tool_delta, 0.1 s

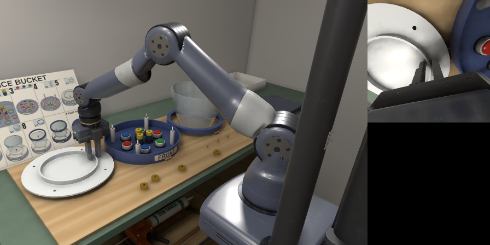R -289 536 851, 0 100 -1, 71 0 70, 20. Base. Camera 583, 2 42 91, 100 -4 0

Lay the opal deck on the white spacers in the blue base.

R500500500500500500480 B500500500
